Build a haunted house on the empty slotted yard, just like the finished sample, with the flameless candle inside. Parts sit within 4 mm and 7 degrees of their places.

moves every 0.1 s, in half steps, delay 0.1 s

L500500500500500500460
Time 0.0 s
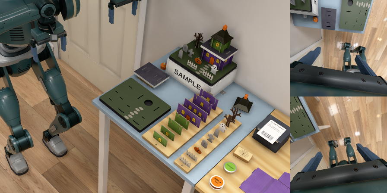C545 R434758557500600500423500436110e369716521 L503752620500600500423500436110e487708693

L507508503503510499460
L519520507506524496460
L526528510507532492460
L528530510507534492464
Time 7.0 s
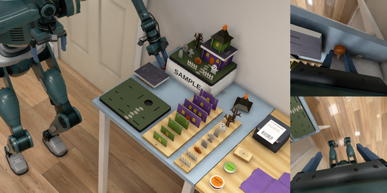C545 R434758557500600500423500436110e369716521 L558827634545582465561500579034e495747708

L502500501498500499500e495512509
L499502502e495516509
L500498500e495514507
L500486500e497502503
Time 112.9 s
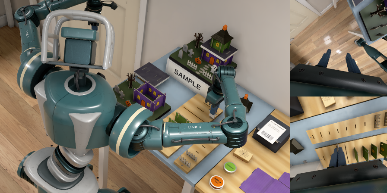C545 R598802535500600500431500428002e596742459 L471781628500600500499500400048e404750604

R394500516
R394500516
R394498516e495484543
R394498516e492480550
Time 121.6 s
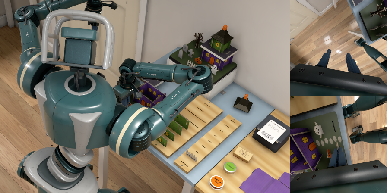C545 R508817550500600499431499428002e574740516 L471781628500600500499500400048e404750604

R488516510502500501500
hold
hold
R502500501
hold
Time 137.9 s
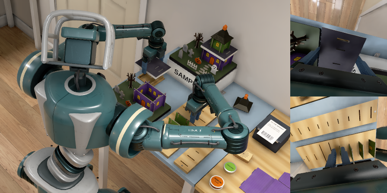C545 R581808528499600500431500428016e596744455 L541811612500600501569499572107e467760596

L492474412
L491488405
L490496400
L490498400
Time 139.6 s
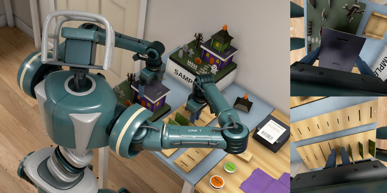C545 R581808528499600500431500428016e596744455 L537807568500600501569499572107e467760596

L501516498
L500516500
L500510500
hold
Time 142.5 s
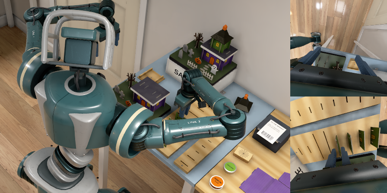C545 R571812537499600500431500428016e596742468 L486790611500600500569500572110e412752606

R502524501
R502532501
R500530500
R500524500
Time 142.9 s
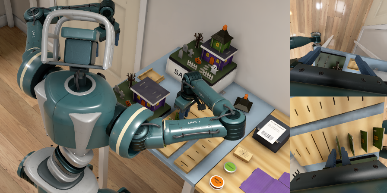C545 R572816538499600500431500428016e596744468 L486790611500600501569500572110e412752606

R500518500
hold
hold
R500500500500500500484
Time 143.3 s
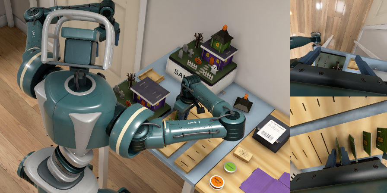C545 R572820537499600500431500428016e597746469 L486790611500600501569500572110e412752606

hold
hold
hold
R500496500
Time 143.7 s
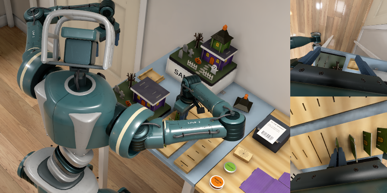C545 R572820537499600500431500428002e597746469 L486790611500600501569500572110e412752606

R500482500
R500466500
R500446500500496500500e496474494
R497434501500488500500e494466493
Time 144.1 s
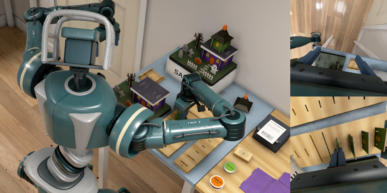C545 R572816537499600500431500428002e596744468 L486790611500600501569500572110e412752606

R494438504500478500500e494472500
R490448509500468500500e495482507
R484458515500462500500 L500500500
R475464521500462500500
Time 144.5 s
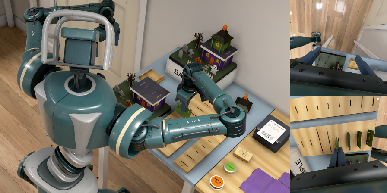C545 R570803538500600500443500418002e595738468 L486790611500600501569500572110e412752606

R469472527500462500500
R465480530500462500500
R465486532500462500500
R465490532500462500500
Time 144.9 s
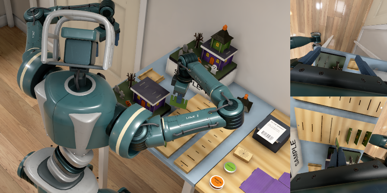C545 R564797544500600500469500405002e594736475 L486790611500600501569500572110e412752606

R462492533500462500500
R462494533500462500500
R462494533502462501500
R464492534502462501500e482490542
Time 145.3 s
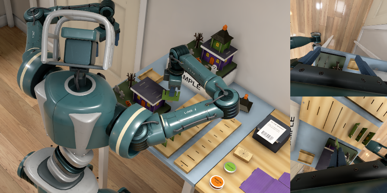C545 R556795551500600500498500400002e591735485 L486790611500600501569500572110e412752606

R462492533500462500500
R462492533500462500500
R463494531500462500500
R465494532500464500500
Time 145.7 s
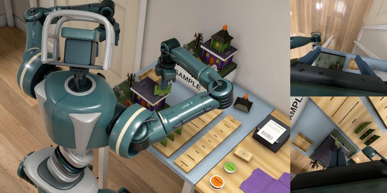C545 R548793558500600500527500404002e587733494 L486790611500600501569500572110e412752606

R462494533502464501500
R462494533502462501500
R465496532500462500500
R465500532500464500500
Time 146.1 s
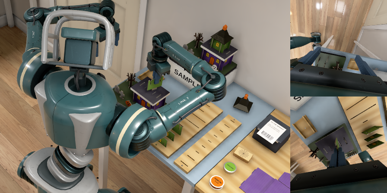C545 R539792565499600500553500415002e582734503 L486790611500600501569500572110e412752606

R468510529500470500500
R475514521502478501500
R485510511502488501500
hold
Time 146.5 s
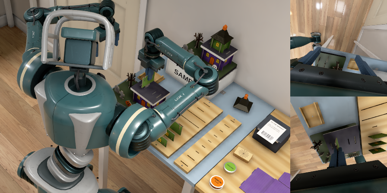C545 R532794571499600500571500430002e578735510 L486790611500600501569500572110e412752606

hold
hold
hold
R503502499
R504506500498500499500
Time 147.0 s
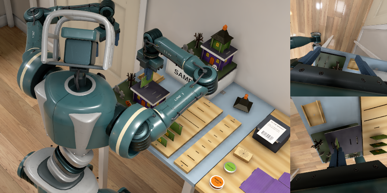C545 R532794571499600500572501431002e577736511 L486790611500600501569500572110e412752606

R502510501
R499514502
R500520500e499502502
R501522498
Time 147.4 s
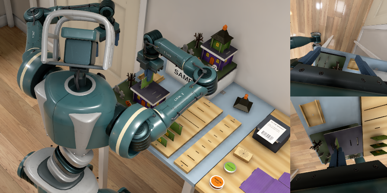C545 R532797572499600499572500431002e577737511 L486790611500600501569500572110e412752606

R500512500
hold
hold
R500504500500500500514
hold
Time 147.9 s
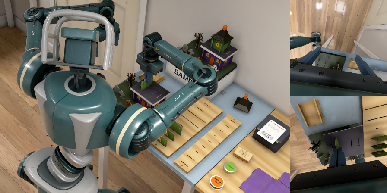C545 R532799571499600499572500431002e577737511 L486790611500600501569500572110e412752606

R500502500
hold
R500486500
R500464500
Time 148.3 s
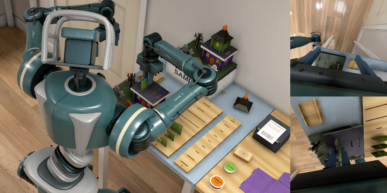C545 R532799571499600499572500431016e577737512 L486790611500600501569500572110e412752606

R501450496500506500500
R505446493500518500500
R513458483500530500500
R521478472500534500500
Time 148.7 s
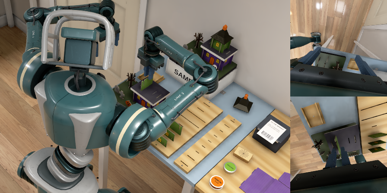C545 R533790571499600500568500427016e577733510 L486790611500600501569500572110e412752606

R527496463500536500500
R527510461500536500500
R527516463500536500500
R526520465500536500500e520498463
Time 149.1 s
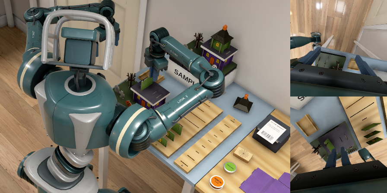C545 R538788564499600500546500411016e582731502 L486790611500600501569500572110e412752606

R526522465500536500500
R526522465498536499500
R526522465497536501500
R526522465499536502500
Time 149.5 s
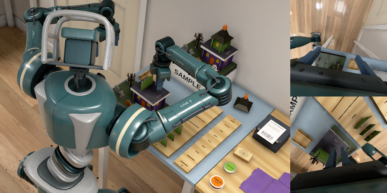C545 R544792556500600500520500402016e587732494 L486790611500600500569500572110e412752606

R525522462500536500500
R524520464500536500500
R526520465500536500500
R526522465498534499500
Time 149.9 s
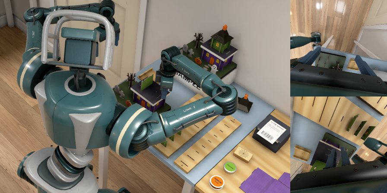C545 R549797548499600500492500400016e591734485 L486790611500600501569500572110e412752606

R526522465498534499500
R526522465500536500500e509504459
R526522465500536500500
R526522465500536500500
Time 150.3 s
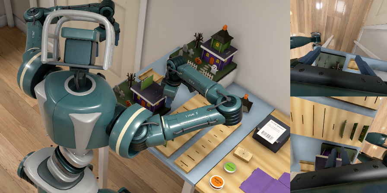C545 R555802540499600500466500406016e594736476 L486790611500600500569500572110e412752606

R523524466500536500500
R523526466500536500500
R522528470498532499500
R517532477498526499500
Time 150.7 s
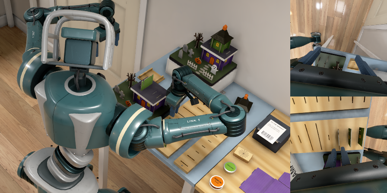C545 R561807533499600500441500419016e596739467 L486790611500600500569500572110e412752606

R512526485500516500500
R505510493500506500500
R501502498
hold
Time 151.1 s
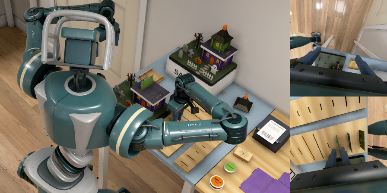C545 R563812529499600500431499428016e596742463 L486790611500600501569500572110e412752606

hold
R500512500
R500524500
R502530501
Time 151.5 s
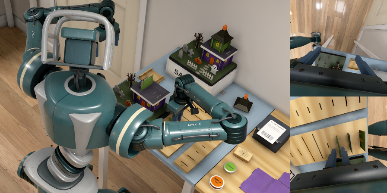C545 R563814529499600500431499427016e596742463 L486790611500600501569500572110e412752606

R501530503
R499524502
R500516500
hold
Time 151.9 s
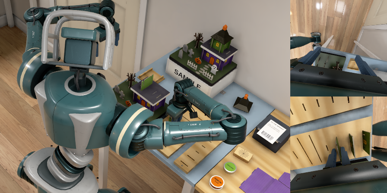C545 R563819529499600500431499427016e597745464 L486790611500600501569500572110e412752606

R500502500
R500500500501502498484
hold
R500500500500500500500
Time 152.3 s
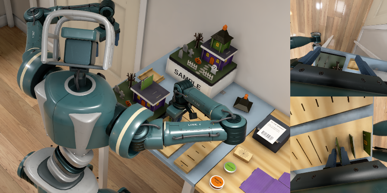C545 R563820529500600500431500428010e597745465 L486790611500600501569500572110e412752606

hold
R500498500
R500484500e499488497
R500468500500498500500e498482495
